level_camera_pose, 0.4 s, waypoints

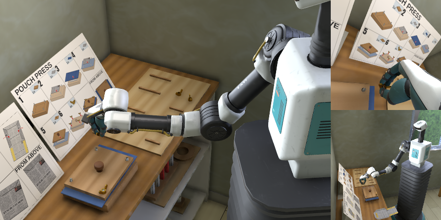R -240 1108 1236, 1 100 3, -64 -2 77, 6, tips 15 35 124, 23 55 125, 6 58 125, -10 43 56, -22 42 51. Base. Camera 2001, -1 63 77, 100 1 0
R440777559501600503436498577006t500500500i500500500m500500500r500500500l500500500 B500500500

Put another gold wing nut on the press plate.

R436778548500600500432501573000t501511497i499494498m500494497l501499501
